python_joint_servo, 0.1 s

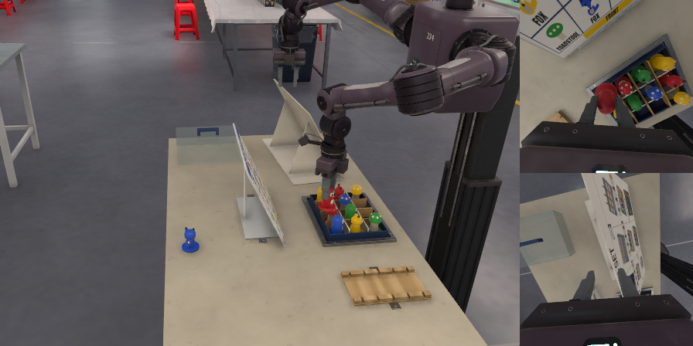R joints 135 67 -136 105 -83 15 40, 441 -383 312, 0 0 -100, -99 12 0, 43. L joints 88 34 -110 106 -70 -8 -60, 421 126 143, 0 0 -100, -65 -76 0, 32. Torso joints 843. Base. Camera 833 1320 840, -15 -88 -46, -99 16 3
right.servo_j([2.355, 1.164, -2.369, 1.840, -1.440, 0.258, 0.697])
right.gripper.move(0.043)
left.servo_j([1.529, 0.601, -1.916, 1.843, -1.223, -0.137, -1.048])
left.gripper.move(0.032)
torso.move(0.843)
base.move(0.000, 0.000, 0.000)

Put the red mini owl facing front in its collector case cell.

right.servo_j([2.357, 1.163, -2.368, 1.839, -1.442, 0.259, 0.696])
left.servo_j([1.525, 0.526, -1.898, 1.973, -1.264, -0.176, -0.664])
left.gripper.move(0.022)
torso.move(0.842)
